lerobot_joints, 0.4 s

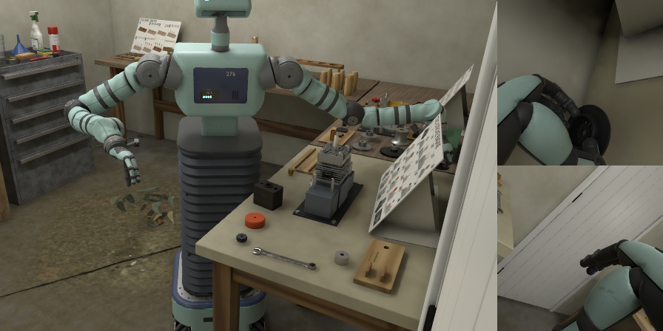R joints 2 62 -7 128 47 -37 33, 461 -266 115, 45 21 -87, 79 36 50, 81, tips 13 -10 103, 18 89 104, 3 89 105. L joints 5 54 70 51 79 -96 -26, 234 793 48, -1 0 -100, -96 -29 0, 18, tips 14 -17 91, 14 -59 91, 5 -36 57. Torso joints 234. Base. Camera 1646 -62 694, -91 10 -41, 10 99 3
{"right_j1.pos": 1.9, "right_j2.pos": 62.0, "right_j3.pos": -7.5, "right_j4.pos": 128.2, "right_j5.pos": 47.3, "right_j6.pos": -37.2, "right_j7.pos": 33.3, "right_grip.pos": 100, "right_thumb_x.pos": 12.9, "right_thumb_y.pos": -10.4, "right_thumb_z.pos": 103.1, "right_index_x.pos": 17.6, "right_index_y.pos": 89.2, "right_index_z.pos": 104.2, "right_middle_x.pos": 3.4, "right_middle_y.pos": 89.3, "right_middle_z.pos": 105.4, "left_j1.pos": 4.8, "left_j2.pos": 54.5, "left_j3.pos": 70.2, "left_j4.pos": 50.8, "left_j5.pos": 78.5, "left_j6.pos": -96.2, "left_j7.pos": -25.6, "left_grip.pos": 23, "left_thumb_x.pos": 14.0, "left_thumb_y.pos": -17.0, "left_thumb_z.pos": 91.0, "left_index_x.pos": 13.9, "left_index_y.pos": -59.5, "left_index_z.pos": 91.5, "left_middle_x.pos": 5.2, "left_middle_y.pos": -36.4, "left_middle_z.pos": 57.4, "t1.pos": 233.7, "forward.pos": 0.0, "left.pos": 0.0, "turn_left.pos": 0.0}

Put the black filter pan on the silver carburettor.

{"right_j1.pos": 1.9, "right_j2.pos": 62.1, "right_j3.pos": -7.4, "right_j4.pos": 128.3, "right_j5.pos": 47.4, "right_j6.pos": -37.3, "right_j7.pos": 33.4, "right_grip.pos": 100, "right_thumb_x.pos": 12.9, "right_thumb_y.pos": -10.5, "right_thumb_z.pos": 103.1, "right_index_x.pos": 17.3, "right_index_y.pos": 89.5, "right_index_z.pos": 103.9, "right_middle_x.pos": 3.4, "right_middle_y.pos": 89.5, "right_middle_z.pos": 105.4, "left_j1.pos": 2.8, "left_j2.pos": 56.7, "left_j3.pos": 71.9, "left_j4.pos": 62.9, "left_j5.pos": 87.8, "left_j6.pos": -111.2, "left_j7.pos": -10.9, "left_grip.pos": 4, "left_thumb_x.pos": 14.0, "left_thumb_y.pos": -21.1, "left_thumb_z.pos": 90.0, "left_index_x.pos": 14.9, "left_index_y.pos": -54.5, "left_index_z.pos": 90.5, "left_middle_x.pos": 5.2, "left_middle_y.pos": -37.6, "left_middle_z.pos": 55.2, "t1.pos": 233.0, "forward.pos": 0.1, "left.pos": 0.0, "turn_left.pos": 0.0}
